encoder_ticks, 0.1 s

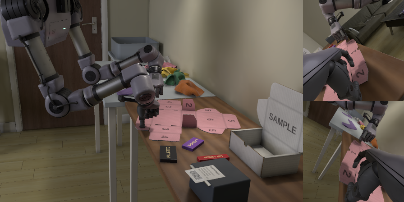R joints 14 -1 104 46 -107 -67, 456 -134 23, 1 12 -99, 7 99 12, 25, tips 16 19 108, 23 73 109, 5 44 75, -11 40 66, -27 37 60. L joints 14 -1 104 46 -107 -67, 457 135 23, 1 -12 -99, -7 99 -12, 25, tips 15 -19 108, 23 -74 109, 5 -44 75, -11 -40 67, -27 -38 59. Torso joints 408. Base. Camera 573 -1267 508, -8 94 -32, 100 9 3
2209,2040,3231,2570,826,1285,25,16,19,108,23,73,109,5,44,75,-11,40,66,-27,37,60,2210,2042,3230,2570,827,1282,25,15,-19,108,23,-74,109,5,-44,75,-11,-40,67,-27,-38,59,408,0,0,2048

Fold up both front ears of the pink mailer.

2204,2038,3221,2564,835,1275,25,16,19,108,23,73,110,5,44,75,-11,40,66,-27,37,60,2205,2041,3220,2565,837,1271,25,15,-19,108,23,-73,110,5,-44,75,-11,-40,67,-27,-38,60,408,0,0,2048
